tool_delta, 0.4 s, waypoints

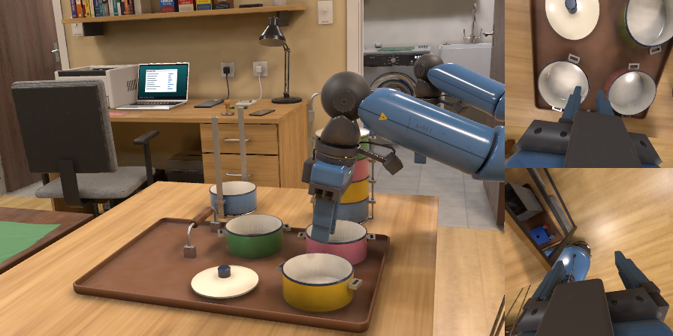R 439 367 1380, 0 100 0, 54 0 84, 94. L 99 339 826, -16 98 7, 38 0 93, 30. Base. Camera 436, -1 27 96, 100 5 0

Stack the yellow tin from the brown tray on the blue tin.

R500500500 L493501547501500498500 B500500500
